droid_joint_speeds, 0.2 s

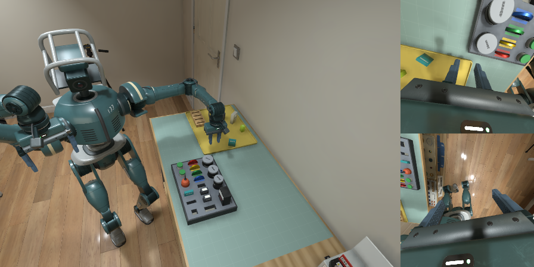R joints 158 40 -120 94 -41 106 -133, 355 -218 455, 0 0 -100, 0 -100 0, 110. L joints 78 79 -72 98 -92 97 -5, 417 450 154, 0 0 -100, -41 -91 0, 34. Torso joints 383. Base. Camera 1002 -220 984, -54 52 -66, 68 73 2

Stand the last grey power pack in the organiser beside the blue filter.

[0.00, 0.00, 0.00, 0.00, 0.00, 0.00, 0.00, 0.00, -0.13, 0.55, 0.02, -0.04, 0.10, -0.11, -0.52, 0.69, 0.000, 0.000, 0.000, 0.00]
